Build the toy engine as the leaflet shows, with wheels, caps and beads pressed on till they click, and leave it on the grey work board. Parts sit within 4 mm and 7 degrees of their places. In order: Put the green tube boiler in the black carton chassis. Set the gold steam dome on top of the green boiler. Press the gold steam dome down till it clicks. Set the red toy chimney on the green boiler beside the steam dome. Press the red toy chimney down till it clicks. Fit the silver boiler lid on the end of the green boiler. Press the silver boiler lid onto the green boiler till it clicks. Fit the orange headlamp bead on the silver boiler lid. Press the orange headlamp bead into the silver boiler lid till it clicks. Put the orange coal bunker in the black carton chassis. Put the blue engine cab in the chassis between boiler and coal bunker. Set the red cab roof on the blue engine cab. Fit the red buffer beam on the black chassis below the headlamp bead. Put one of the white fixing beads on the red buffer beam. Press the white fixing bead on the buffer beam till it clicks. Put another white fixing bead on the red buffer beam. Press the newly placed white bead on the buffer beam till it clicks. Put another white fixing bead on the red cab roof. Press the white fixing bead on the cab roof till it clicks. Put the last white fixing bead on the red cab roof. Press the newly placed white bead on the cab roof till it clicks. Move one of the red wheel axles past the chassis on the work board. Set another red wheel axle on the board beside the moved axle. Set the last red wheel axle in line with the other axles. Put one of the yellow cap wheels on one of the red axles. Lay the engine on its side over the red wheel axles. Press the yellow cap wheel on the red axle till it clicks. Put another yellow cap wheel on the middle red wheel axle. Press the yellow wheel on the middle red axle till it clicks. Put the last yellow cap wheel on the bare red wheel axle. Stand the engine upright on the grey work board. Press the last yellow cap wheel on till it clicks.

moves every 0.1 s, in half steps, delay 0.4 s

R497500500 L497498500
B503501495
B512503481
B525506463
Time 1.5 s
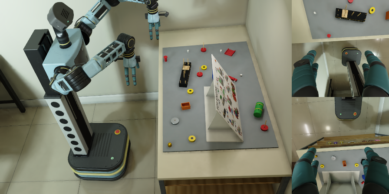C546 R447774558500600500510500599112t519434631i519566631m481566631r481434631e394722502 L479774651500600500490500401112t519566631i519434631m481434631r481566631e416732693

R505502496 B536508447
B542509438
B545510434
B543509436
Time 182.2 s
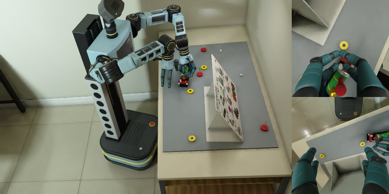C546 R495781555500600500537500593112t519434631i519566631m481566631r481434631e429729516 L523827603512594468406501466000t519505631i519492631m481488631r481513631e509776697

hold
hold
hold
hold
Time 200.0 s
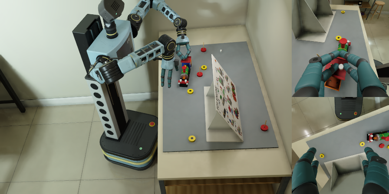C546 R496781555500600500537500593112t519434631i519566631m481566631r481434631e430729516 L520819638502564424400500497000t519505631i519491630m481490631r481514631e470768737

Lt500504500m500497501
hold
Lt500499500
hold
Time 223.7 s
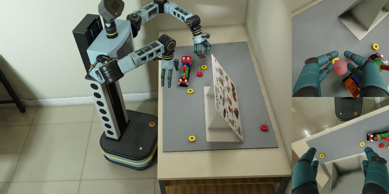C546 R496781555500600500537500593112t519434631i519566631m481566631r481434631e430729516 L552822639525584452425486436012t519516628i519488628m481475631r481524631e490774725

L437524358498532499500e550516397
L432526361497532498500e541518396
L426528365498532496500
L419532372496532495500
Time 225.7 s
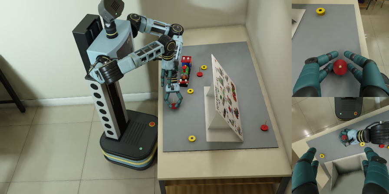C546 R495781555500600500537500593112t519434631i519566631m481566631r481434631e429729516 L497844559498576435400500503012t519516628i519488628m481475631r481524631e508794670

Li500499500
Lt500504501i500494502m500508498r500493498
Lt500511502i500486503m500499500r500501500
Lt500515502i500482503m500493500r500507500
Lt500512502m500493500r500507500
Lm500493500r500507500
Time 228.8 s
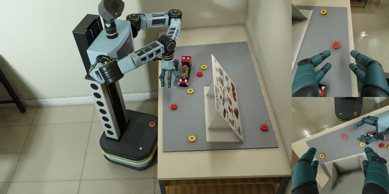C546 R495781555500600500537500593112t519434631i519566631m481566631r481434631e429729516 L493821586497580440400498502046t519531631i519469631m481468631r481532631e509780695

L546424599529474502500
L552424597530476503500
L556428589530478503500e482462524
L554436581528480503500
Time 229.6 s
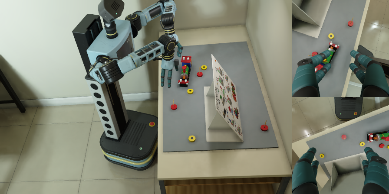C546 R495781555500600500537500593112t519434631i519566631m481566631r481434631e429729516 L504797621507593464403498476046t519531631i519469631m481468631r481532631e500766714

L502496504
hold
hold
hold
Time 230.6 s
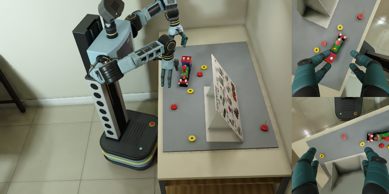C546 R495781555500600500537500593112t519434631i519566631m481566631r481434631e429729516 L511790630508597475405500468046t519531631i519469631m481468631r481532631e499762715

B513441563
B514441564
B513445561
B510452552
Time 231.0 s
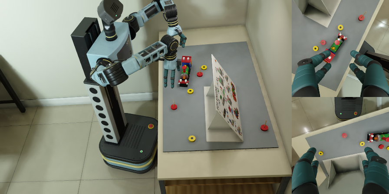C546 R499781553500600500529501596112t519434631i519566631m481566631r481434631e436729507 L509790628510596476408500461046t519531631i519469631m481468631r481532631e490762711

B507464539
L495498504500500500500 B505478523
B502490511
B498489512
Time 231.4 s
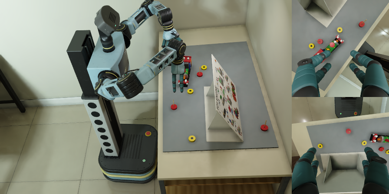C546 R508781544500600500511500599112t519434631i519566631m481566631r481434631e455729490 L504790621514597478417500445046t519531631i519469631m481468631r481532631e469762700

B495477524
B494461540
B493449552
B493442559
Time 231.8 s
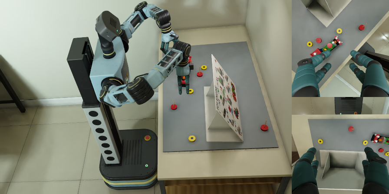C546 R512781542500600500503500600112t519434631i519566631m481566631r481434631e464729484 L502790617516597480422500438046t519531631i519469631m481468631r481532631e461762694

B493439562
B493441561
B493447555
B494457545
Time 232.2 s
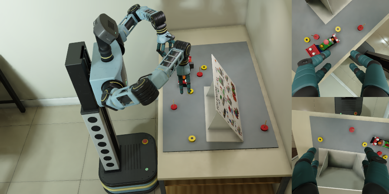C546 R513781540500600500493500600112t519434631i519566631m481566631r481434631e470729475 L494790614518597481428500430046t519531631i519469631m481468631r481532631e447762685

B496470532
B498485516
B497492509
B492487517
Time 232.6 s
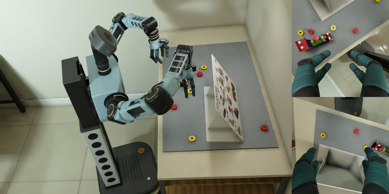C546 R515781534500600500475500597112t519434631i519566631m481566631r481434631e484729465 L484790604521597485441500419046t519531631i519469631m481468631r481532631e425762666

B485473534
B478460549
B474450559
B472445564
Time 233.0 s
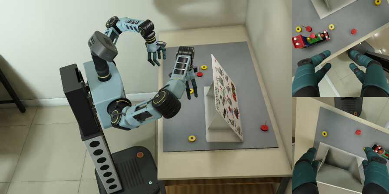C546 R516781533500600500469500595112t519434631i519566631m481566631r481434631e490729461 L481790600522597486447500415046t519531631i519469631m481468631r481532631e417762659

B472445564
B474450560
B478458551
B484469538
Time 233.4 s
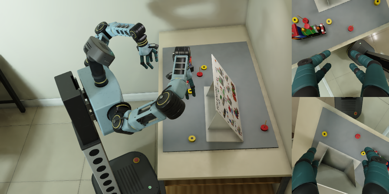C546 R512781531500600500457500590112t519434631i519566631m481566631r481434631e495729455 L468790593524597489458500409046t519531631i519469631m481468631r481532631e399762643

B490482522
hold
hold
hold
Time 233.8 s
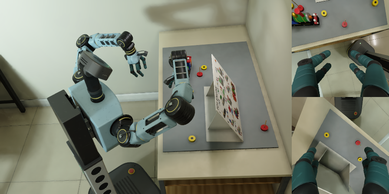C546 R507781526500600500442500582112t519434631i519566631m481566631r481434631e504729450 L454790580525597493474500403046t519531631i519469631m481468631r481532631e376762617

hold
hold
hold
hold
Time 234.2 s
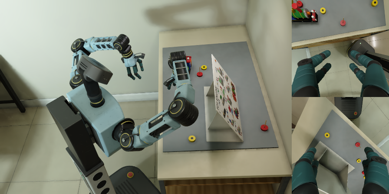C546 R507781525500600500439500579112t519434631i519566631m481566631r481434631e506729449 L451790577525597494478500402046t519532631i519469631m481468631r481532631e372762611

hold
hold
hold
hold
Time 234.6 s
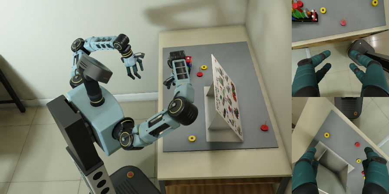C546 R506781525500600500439500579112t519434631i519566631m481566631r481434631e505729449 L451790577525597494478500402046t519532631i519469631m481468631r481532631e372762611

hold
R500508497e500510503 L498508499e502508501
R498524499e500524503 L498524499e502524501
R498542499e502542501 L498542499e500542500
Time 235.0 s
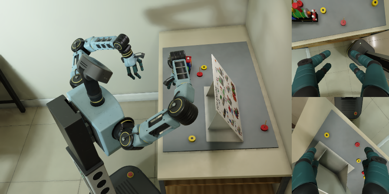C546 R506781525500600500439500579112t519434631i519566631m481566631r481434631e506729449 L451790577525597494478500402046t519531631i519469631m481468631r481532631e372762611

R498558499e503554502 L500558497e500554500
R500562497e503558502 L500562497e500558500
R500562497e502558501 L500562497e500558500
R500556497e502556501 L498556499e500556500
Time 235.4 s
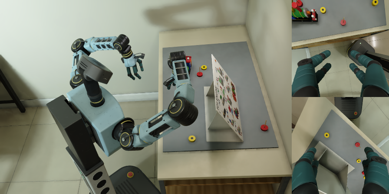C546 R506782525500600500439500579112t519434631i519566631m481566631r481434631e506730449 L451791577525597494478500402046t519531631i519469631m481468631r481532631e371763611

R497550498e499554502 L498548499e503554500
R497536498e498546503 L498534499e504546501
hold
hold
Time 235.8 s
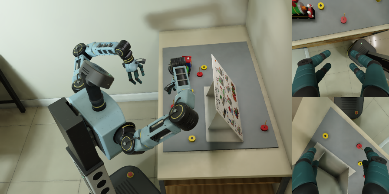C546 R507792525500600500439500579112t519434631i519566631m481566631r481434631e506739449 L451801577525597494478500402046t519531631i519469631m481468631r481532631e371772611

hold
hold
R507496498496492502500t500504500i500496500m500496500r500504500
R517490498491480506500t500512500i500488500m500488500r500512500
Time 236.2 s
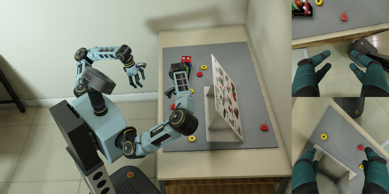C546 R506799525500600500439500579112t519434631i519566631m481566631r481434631e506747449 L451807577525597494478500402046t519531631i519469631m481468631r481532631e372780611

R531478496480462510500
R540468493470446513500t500511500i500489500m500489500r500511500
R544454491463432512500t500511500i500490500m500490500r500510500
R543446492462426511500t500511500i500489500m500489500r500511500e480496583
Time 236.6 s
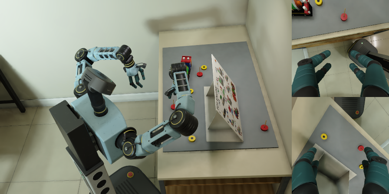C546 R507799525499600499438501578111t519436631i519564631m481564631r481436631e506747449 L451808577525597494478500402046t519531631i519469631m481468631r481532631e372780611

R542438491461424508500t500511500i500489500m500489500r500511500e469486584
R542436491461424506500t500511500i500490500m500490500r500510500e444464581
R543432490462424501500t500510500i500489500m500489500r500511500e424448578
R546430489462424497500t500504500i500496500m500496500r500504500e413444570
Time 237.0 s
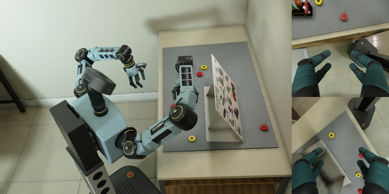C546 R513793524496598482417506555083t519451631i519550632m481550632r481450632e506748457 L451808577525597494478500402046t519531631i519469631m481468631r481532631e372780611

R552430487466424492500t500503500i500496500m500496500r500504500e424456555
R560432487467424490500t500503499i500496499m500496499r500504499e446474539
R569438484470424487500t500513497i500481496m500481496r500519496e468484519 L500500497
R578444483471422486500t500505499i500493499m500493499r500507499e483486500
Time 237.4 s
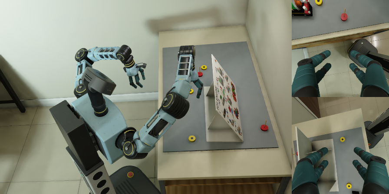C546 R521783523504592461402510514058t519464631i519539632m481539632r481461632e499743469 L451808577525597494478500402046t519531631i519469631m481468631r481532631e372780611

R588454483472422484500t500498500i500501500m500501500r500499500
R596462482476420482500
R607474480477420480500t500495501
R618486479480418480500e542504424
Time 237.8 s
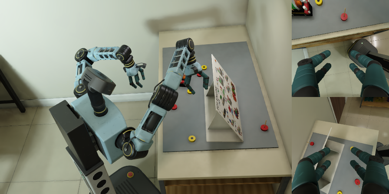C546 R531772521527584452405513470041t519471630i519529630m481529630r481471630e489738476 L450808578525597494478500402046t519531631i519469631m481468631r481532631e372780611

R631502478482416481500e567526408
R640518480486414482500e586552395
R644536478489416482500e589570392
R644552478492420484500
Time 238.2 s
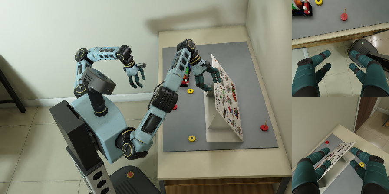C546 R548766519554574459429514431050t519467631i519533631m481533631r481467631e489735472 L450808577525597494478500402046t519531631i519469631m481468631r481532631e372780611

R638568479494426485500
R632582481495428486500e553582420
R623598482496432489500e549590432
R615608484496436492500
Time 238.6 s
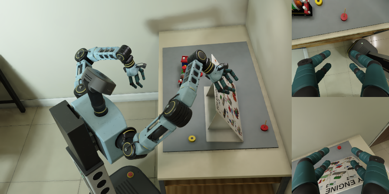C546 R571770516574566483469511406051t519466631i519534631m481534631r481466631e500741457 L451808577525597494478500402046t519531631i519469631m481468631r481532631e371780611

R605620484496442495500
R595626486496446495500
R582634487495450496500
R573638490495452496500
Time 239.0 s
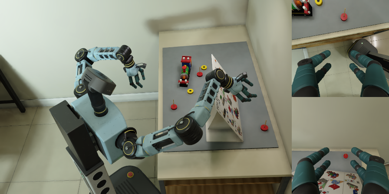C546 R592783515578562511508508401052t519466631i519534631m481534631r481466631e510754443 L451808577525597494478500402046t519531631i519469631m481468631r481532631e371780611

R560634490496458499500
R546624492496464499500
R532606494496472499500
R521592496496476499500
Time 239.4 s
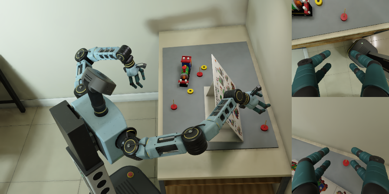C546 R608804513572562532537505407052t519466631i519534631m481534631r481466631e515767440 L451808577525597494478500402046t519531631i519469631m481468631r481532631e371780611

R515580496496480499500
R512572497496484499500
R510558497497488500500
R504542498498490499500
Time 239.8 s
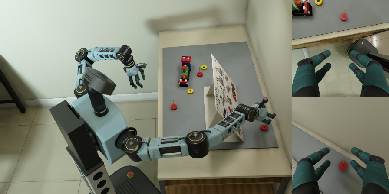C546 R616824513564563543554502416052t519466631i519534631m481534631r481466631e518779443 L451808577525597494478500402046t519531631i519469631m481468631r481532631e371780611

R501524498
hold
R498502499500500500500
hold
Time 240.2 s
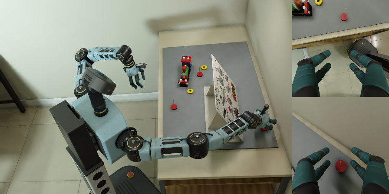C546 R618835512560564548562500421052t519466631i519534631m481534631r481466631e519788448 L451808577525597494478500402046t519531631i519469631m481468631r481532631e372780611

hold
hold
hold
hold
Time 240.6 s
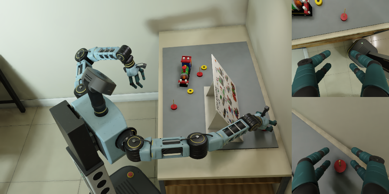C546 R619838512559564549563500423052t519466631i519534631m481534631r481466631e519790449 L451808577525597494478500402046t519531631i519469631m481468631r481532631e372780611

R496496499
R493496500
R491494498
hold
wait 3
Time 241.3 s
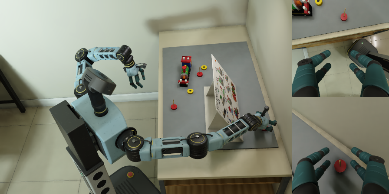C546 R618838512559564548563500423052t519466631i519534631m481534631r481466631e519790449 L451808577525597494478500402046t519531631i519469631m481468631r481532631e372780611

R498510496
R498520496
R498536496
R497542498t500506500i500494500m500494500r500506500
R497540498t500512500i500488500m500488500r500512500
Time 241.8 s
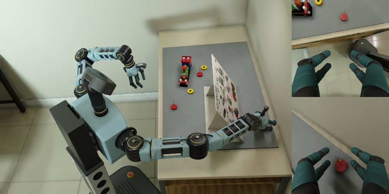C546 R618837512559564549563500423052t519466631i519534631m481534631r481466631e519790448 L451808577525597494478500402046t519531631i519469631m481468631r481532631e372780611

R497528498t500512500
R496516499t500510500i500489500m500489500r500511500
Rt500502499i500496499m500496499r500504499
Rt500503499i500494498m500491498r500509498
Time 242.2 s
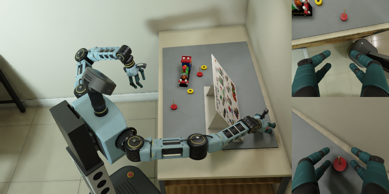C546 R618843512559564549563500423047t519469631i519532631m481532631r481468631e519792449 L451808577525597494478500402046t519532631i519469631m481468631r481532631e372780611

Rt500504498i500492497m500487496r500512496
hold
hold
hold
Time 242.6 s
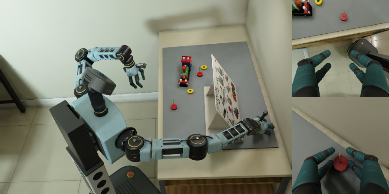C546 R618846512559564549563500423026t519479631i519521631m481525631r481475631e519794450 L451808577525597494478500402046t519531631i519469631m481468631r481532631e372780611

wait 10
R498492499
R497482500
R496456502499498504500
R491428506498494506500
R482396514494490511500
